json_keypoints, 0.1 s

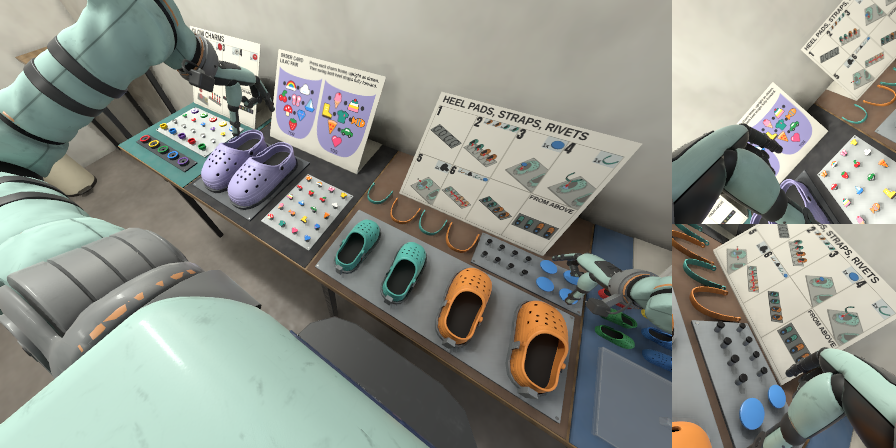R 524 -241 71, 6 3 -100, 90 43 6, 59, tips 13 -9 104, 13 87 104, 5 37 62. L 351 437 328, 0 0 -100, -100 1 0, 59, tips 13 10 103, 13 -87 104, 5 -37 62. Base. Camera 92 44 595, 43 35 -83, 57 -82 -4
{"right": {"points": [516.9, -244.1, 191.0, 488.3, -257.7, 68.7, 559.4, -223.9, 73.8], "thumb": [12.8, -9.5, 103.6], "index": [13.2, 87.5, 104.4], "middle": [5.4, 36.5, 62.4]}, "left": {"points": [350.9, 437.0, 448.4, 311.5, 437.7, 328.3, 390.4, 436.6, 328.4], "thumb": [12.8, 9.7, 103.5], "index": [13.2, -86.8, 104.4], "middle": [5.3, -36.8, 62.4]}, "base": [0.0, 0.0, 0.000]}

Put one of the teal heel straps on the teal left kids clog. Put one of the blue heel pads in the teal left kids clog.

{"right": {"points": [522.2, -244.3, 171.6, 501.7, -254.1, 49.7, 558.0, -226.7, 54.1], "thumb": [12.8, 2.5, 104.5], "index": [13.2, 76.5, 105.4], "middle": [5.4, 36.4, 62.6]}, "left": {"points": [363.5, 425.0, 433.7, 327.8, 428.7, 313.7, 399.2, 421.4, 313.7], "thumb": [12.7, 5.6, 104.2], "index": [13.2, -79.8, 105.4], "middle": [5.4, -36.3, 62.8]}}
